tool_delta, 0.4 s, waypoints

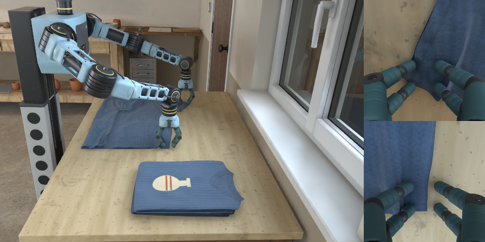R -34 655 1214, -1 100 0, 100 1 3, 27, tips 19 -22 131, 19 21 131, -19 22 131, -19 -21 130. L 40 654 1715, 0 100 0, -100 0 -4, 25, tips 19 22 131, 19 -20 130, -19 -21 131, -19 21 130. Base. Camera 1450, 1 41 91, 100 -3 0

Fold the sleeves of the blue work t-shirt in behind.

R499500504500500500473t500528489i500463482m500462481r500537482 L500499504500500500475t500474489i500536482m500538482r500463482 B500500500
